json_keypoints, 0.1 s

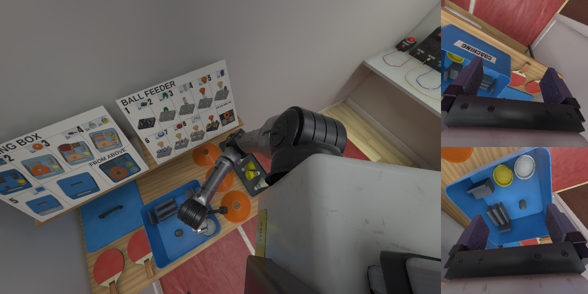R 261 -80 1117, 0 1 -100, -50 87 1, 94. L 258 219 1117, 0 0 -100, 50 87 0, 94. Base. Head -80 64. Camera 170 -61 1836, 7 -43 -90, -99 -17 0
{"right": {"points": [261.1, -80.5, 1237.4, 289.5, -129.2, 1117.1, 232.7, -30.3, 1117.7]}, "left": {"points": [258.4, 218.6, 1237.2, 287.0, 268.0, 1117.3, 229.9, 169.3, 1117.2]}, "base": [0.0, 0.0, 0.000], "head": [-1.399, 1.116]}

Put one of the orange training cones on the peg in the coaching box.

{"right": {"points": [261.3, -80.4, 1237.4, 289.8, -129.2, 1117.2, 233.0, -30.3, 1117.6]}, "left": {"points": [258.7, 218.7, 1237.6, 287.3, 268.0, 1117.6, 230.2, 169.3, 1117.6]}, "base": [17.7, 15.3, -0.128]}
